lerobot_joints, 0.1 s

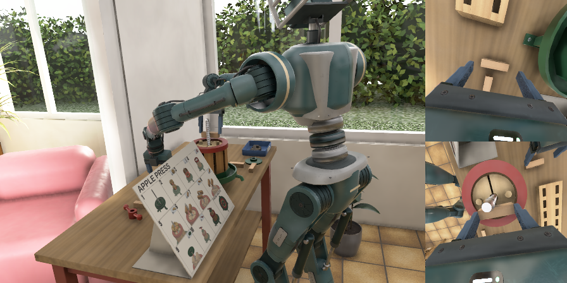R joints 80 -1 -84 71 -92 84 -48, 450 113 249, -10 19 -98, 87 49 0, 75. L joints 66 44 -90 63 -90 59 -42, 554 309 75, 10 -17 -98, -86 -51 0, 94. Torso joints 438. Base. Camera -655 1003 648, 74 -60 -30, -65 -76 -6
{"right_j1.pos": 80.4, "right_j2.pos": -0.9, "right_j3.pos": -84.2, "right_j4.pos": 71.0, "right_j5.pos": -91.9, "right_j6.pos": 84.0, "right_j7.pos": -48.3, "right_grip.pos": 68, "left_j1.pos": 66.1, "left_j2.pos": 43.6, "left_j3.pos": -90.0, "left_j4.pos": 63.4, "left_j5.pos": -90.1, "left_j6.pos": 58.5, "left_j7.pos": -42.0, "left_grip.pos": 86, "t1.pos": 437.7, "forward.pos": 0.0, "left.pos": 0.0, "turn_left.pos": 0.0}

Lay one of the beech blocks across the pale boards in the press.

{"right_j1.pos": 79.3, "right_j2.pos": -0.8, "right_j3.pos": -85.0, "right_j4.pos": 70.8, "right_j5.pos": -92.6, "right_j6.pos": 82.8, "right_j7.pos": -48.7, "right_grip.pos": 59, "left_j1.pos": 64.8, "left_j2.pos": 42.2, "left_j3.pos": -89.9, "left_j4.pos": 60.8, "left_j5.pos": -89.9, "left_j6.pos": 57.3, "left_j7.pos": -43.3, "left_grip.pos": 86, "t1.pos": 437.7, "forward.pos": -0.2, "left.pos": 0.1, "turn_left.pos": 0.0}
